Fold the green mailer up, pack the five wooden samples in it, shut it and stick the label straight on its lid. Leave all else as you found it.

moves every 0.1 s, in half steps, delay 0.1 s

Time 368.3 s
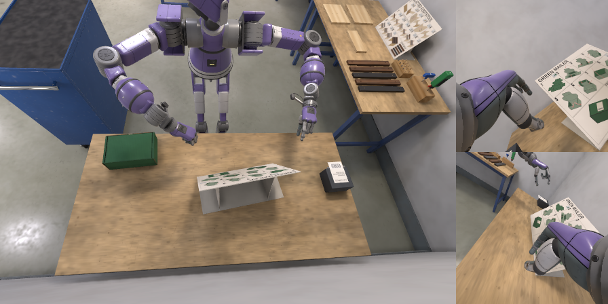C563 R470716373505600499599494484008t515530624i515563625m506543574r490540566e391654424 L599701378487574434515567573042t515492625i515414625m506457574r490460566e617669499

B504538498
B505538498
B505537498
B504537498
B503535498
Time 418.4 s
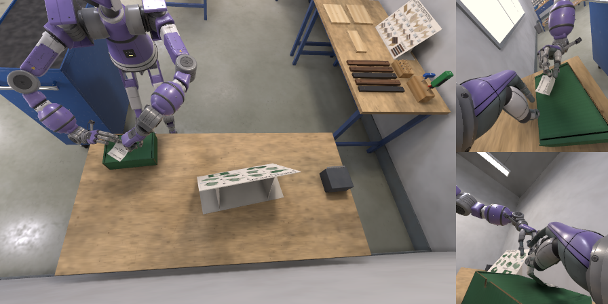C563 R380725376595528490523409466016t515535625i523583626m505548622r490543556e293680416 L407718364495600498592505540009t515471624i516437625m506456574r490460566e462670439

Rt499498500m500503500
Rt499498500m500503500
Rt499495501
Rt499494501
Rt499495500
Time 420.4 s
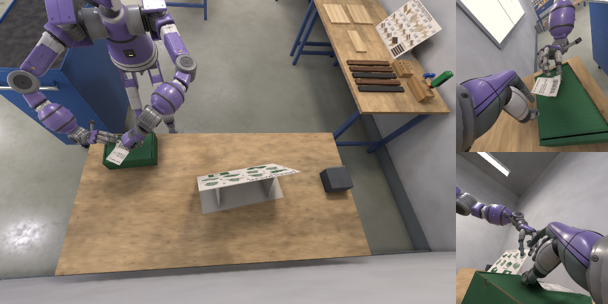C563 R381725376595528490523409466048t510503626i523583626m504550621r490543556e293680416 L407718364495600498592505540009t515471624i516437625m506456574r490460566e462670439

R498508501t499495499
R500510500t499495499
R501510502e499512504
Re498512505
hold
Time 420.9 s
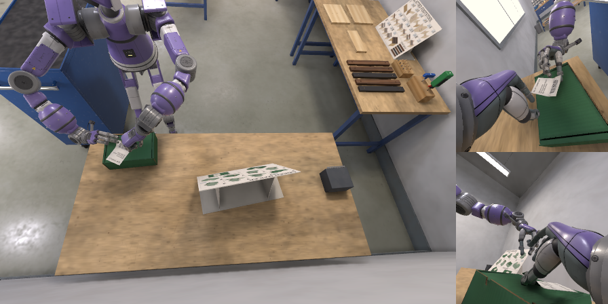C563 R380726376596528490523409466048t510503626i523583626m504550621r490543556e293681417 L407718364495600498592505540009t515471624i516437625m506456574r490460566e462670439

hold
R503500501
R502494506
R500494513499502503500
R497494522499504504500
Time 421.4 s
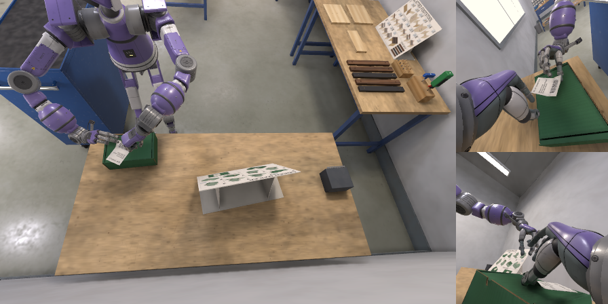C563 R380725376595528490523409466050t509502625i523583626m504550621r490543556e292681417 L407718364495600498592505540009t515471624i516437625m506456574r490460566e462670439

R495492527499508509500
R496488529497512514500
R498476529495516517500t500496499
R498468524496518518500
R500462517496518518500
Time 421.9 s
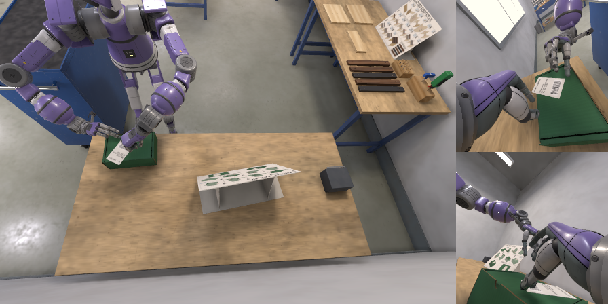C563 R380722383591537480529411466056t509495624i523583626m504550621r490543556e282677423 L407718364495600498592505540009t515471624i516437625m506456574r490460566e462670439

R502464512498514518500
R501476508498508511500
hold
hold
hold
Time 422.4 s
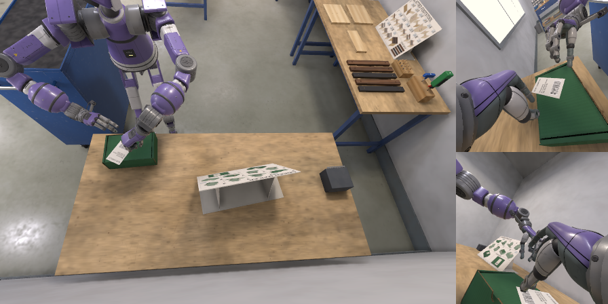C563 R379716386582548469536414464058t509494624i523583626m504550621r490543556e275672429 L407718364495600498592505540009t515471624i516437625m506456574r490460566e462670439

Ri500501500
Rt501499501i498507501m501496496r500500501
Rt504497500i496514500m502489477r500499503
Rt506495500i495519498m502491461r500498506
Rt505495499i494512497m501499463r500498508
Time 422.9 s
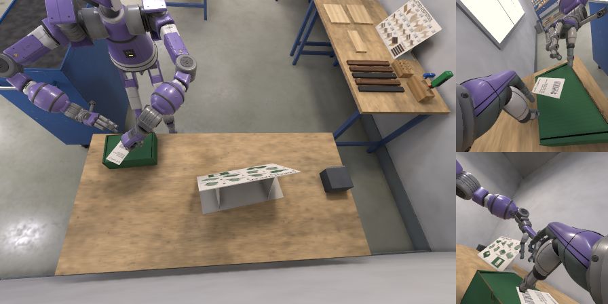C563 R379716385583547470536414464061t511491624i520594627m505540605r490542558e275672429 L407718364495600498592505540009t515471624i516437625m506456574r490460566e462670439

Ri496508497r500498507
Rm500502494
Rm500501497r500500502
Rm500501498
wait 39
B501500498
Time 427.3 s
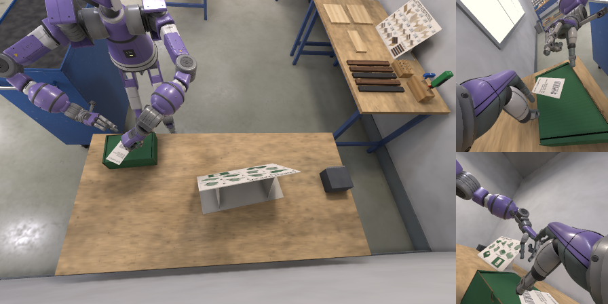C563 R379716385583547470536414464072t515488623i515605623m506543574r490540566e275672429 L407718364495600498592505540009t515471624i516437625m506456574r490460566e462670439

B510500488
B524499471
B537497455
B545496445
B547496443
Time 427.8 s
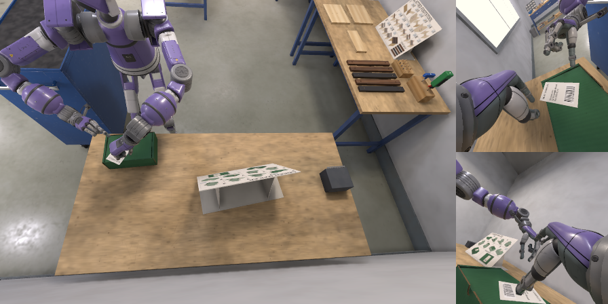C563 R370716374579547461532414461072t515488623i515605623m506543574r490540566e271672428 L395718351495600498595505531009t515471624i516437625m506456574r490460566e458670424

B542497448
R501500502 B530498463
B515499481
hold
hold
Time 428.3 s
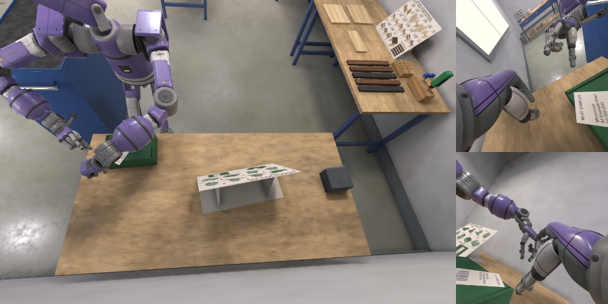C563 R354716359573547451527414456072t515488623i515605623m506543574r490540566e263672427 L375719332495600500598505517009t515471624i516437625m506456574r490460566e447670392

hold
hold
hold
hold
hold
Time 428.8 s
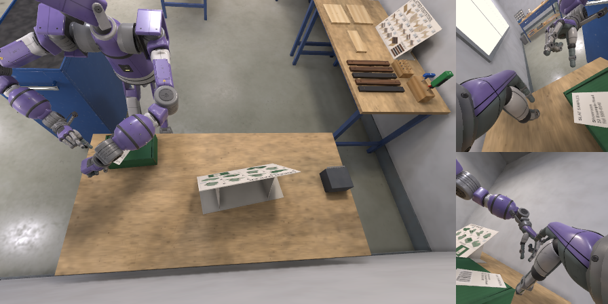C563 R354716360573547451527414457072t515488623i515605623m506543574r490540566e263672427 L376718333495600499598505517009t515471624i516437625m506456574r490460566e447670393

hold
hold
hold
hold
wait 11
R504498505504498505500t500511502i500488502 L505502502500502506500
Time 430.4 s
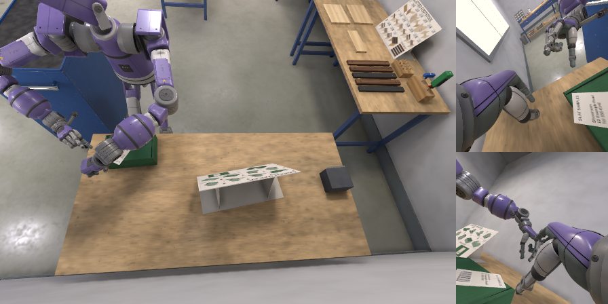C563 R354716360573547451527414457072t515488623i515605623m506543574r490540566e263672427 L376718333495600499598505517009t515471624i516437625m506456574r490460566e447670393

R509496512507496512500t500516502i500482502 L511502507500504513500
R515492518510492522500t500516501i500483501 L520504514499506522500
R519492523512488528500t500511500i500487500 L526504518498508529500
R520494525511486530500t500510500i500487500 L528506520497510533500
R519496523509484531500t500513500i500487500 L529506521498512537500
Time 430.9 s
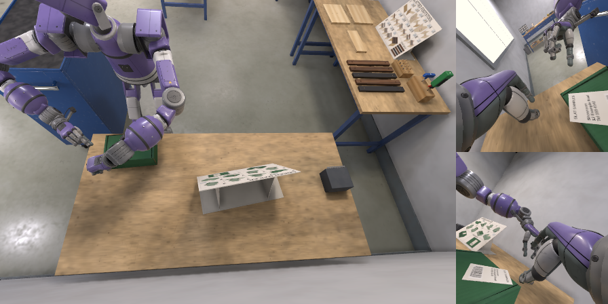C563 R357715364568561459541422453044t515505625i515585625m506543574r490540566e261668430 L379719336480598499597520513009t515471624i516437625m506456574r490460566e454676397

R516500520509482531500t500512500i500488500 L531508521498512537500
R515504518507482531500t500510500i500488500 L531508521498510537500
R516506515507482531500t500509500i500494500 L529510521498510537500
R516510514506482530500t500510500i499495500 L529510521498512537500
R513514512506480530500t500503499i500495499 L528510520498512537500e500532517
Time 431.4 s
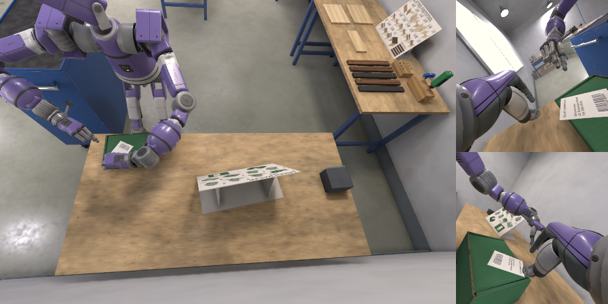C563 R361716370552581474569442456018t515522625i516567625m506543574r490540566e261664429 L386720342448586501586552503009t515471624i516437625m506456574r490460566e461689405

R513514512506480530500t501513496i502483495m500500498r500500498 L526512518500510534500e494528513
R510514511506480530500t500503500i500499500m500501500r501500500 L521518518499508526500
R510516509505480530500t501510498i501494498m500500499r500500499 L512526517499506520500
R510518509506478530500t500495502i499508503m500500501r500500501 L507536512
R511518507508478529500t499497501 L501542508501502504500
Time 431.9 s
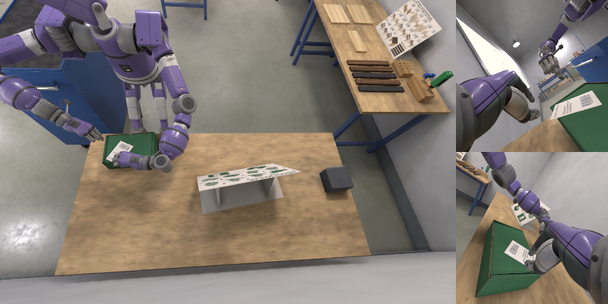C563 R363721374531594487589466468003t516533623i516558624m506544574r490540566e265659420 L391723347427568505568573495009t515471624i516437625m506456574r490460566e460697409

R511520507508478529500i499506502 L498542507
R511520507508480527500 L498540507
R508516505507484521500 L499530504
R506510504505488515500 L499520504
L499510503
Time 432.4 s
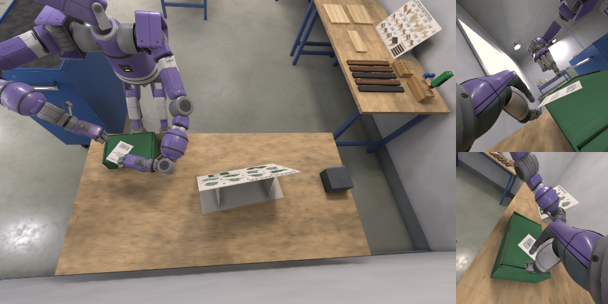C563 R365726376508600498598491484009t515530624i516563626m506544574r490540566e274657409 L391734349425566506566575495009t515471624i516437625m506456574r490460566e456701410

hold
R500500500500500500500
hold
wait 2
R500506500 L494500502
R500512500 L487502505
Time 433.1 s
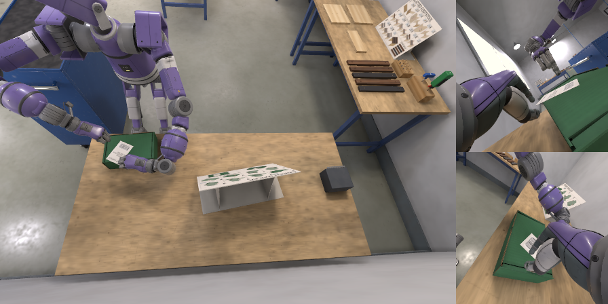C563 R365727376505600499599495487009t515530624i516563626m506544574r490540566e275656408 L391735349426567506566575495009t515471624i516437625m506456574r490460566e455702410

R502520499 L479506507
R504524499500498500500 L476506509500498500500
R504524501 L474506510
R502520499 L477504506
R500516500 L479502501
